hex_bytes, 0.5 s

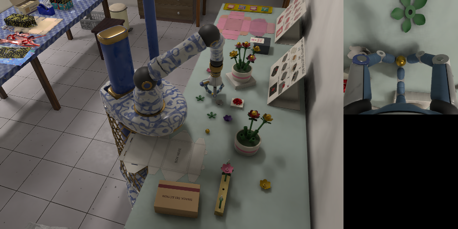R 208 1072 1243, 0 100 0, 5 0 100, 30, tips 0 -23 133, 20 11 133, -20 12 133. Base. Camera 1085, -3 70 71, 100 5 0

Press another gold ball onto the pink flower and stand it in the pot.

800800800800800800E2980085B8097A77CE7FE8577CC7FE800800800
